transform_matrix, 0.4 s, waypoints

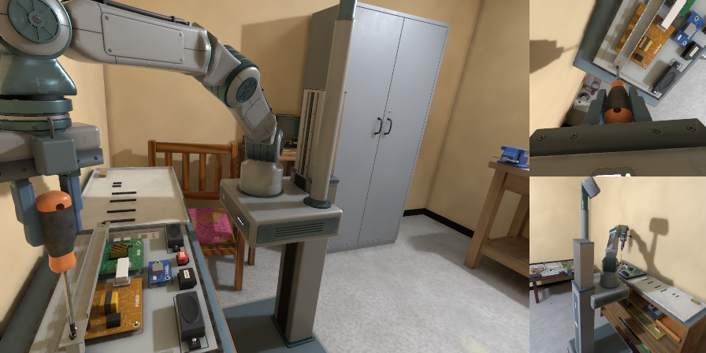R 533 481 232, -3 2 -100, -82 -57 1, 31. Base. Camera 434 863 417, -39 -87 -30, -92 38 9
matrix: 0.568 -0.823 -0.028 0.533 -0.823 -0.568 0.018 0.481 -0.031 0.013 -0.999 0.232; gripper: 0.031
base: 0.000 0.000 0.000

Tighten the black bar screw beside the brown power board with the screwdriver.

matrix: 0.998 -0.040 -0.040 0.536 -0.041 -0.999 -0.004 0.485 -0.039 0.005 -0.999 0.232; gripper: 0.022
